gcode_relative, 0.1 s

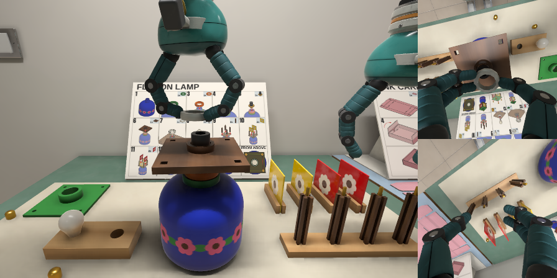R 463 -249 184, 0 0 -100, 46 89 1, 58, tips 0 -38 146, 12 36 147, -12 37 146. L 485 20 223, -1 -1 -100, 23 97 -1, 33, tips 0 26 129, 12 -24 131, -12 -25 131. Base. Head 0 17. Camera 199 0 281, 96 0 -30, 0 -100 0

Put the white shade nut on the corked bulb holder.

T1 G91 G1 X0.0 Y0.0 Z0.0 A0.0 B0.0 C0.0 S58.0
T2 G91 G1 X-0.6 Y-1.4 Z-3.3 A0.1 B0.0 C1.1 S18.6
